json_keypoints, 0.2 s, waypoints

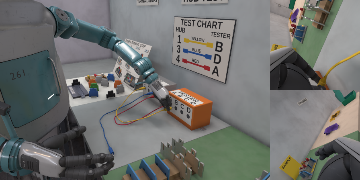R 407 -141 242, 53 84 -10, 83 -54 -10, 96, tips 15 -12 123, 21 106 124, 4 106 125. L 479 380 81, 33 29 -90, -68 73 -1, 3, tips 16 -33 125, 16 -56 127, 7 -45 63. Base. Camera 609 -445 512, -30 87 -38, 95 32 -2
{"right": {"points": [343.3, -241.4, 254.6, 358.9, -109.2, 248.2, 455.7, -172.1, 236.5], "thumb": [15.0, -12.0, 123.1], "index": [21.2, 105.6, 124.3], "middle": [4.0, 106.3, 125.3]}, "left": {"points": [439.3, 344.7, 188.5, 471.3, 387.9, 80.7, 486.8, 371.3, 81.0], "thumb": [15.7, -32.9, 124.7], "index": [15.8, -56.2, 126.6], "middle": [6.8, -44.8, 63.0]}, "base": [0.0, 0.0, 0.000]}

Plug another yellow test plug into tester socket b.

{"right": {"points": [343.8, -241.3, 254.5, 359.5, -109.1, 248.0, 456.3, -172.1, 236.3]}, "left": {"points": [445.6, 352.1, 176.5, 476.3, 396.0, 68.7, 490.7, 382.1, 69.0], "thumb": [16.8, -43.7, 121.9], "index": [17.9, -45.9, 123.4], "middle": [6.7, -44.8, 63.6]}, "base": [0.1, 0.1, 0.000]}
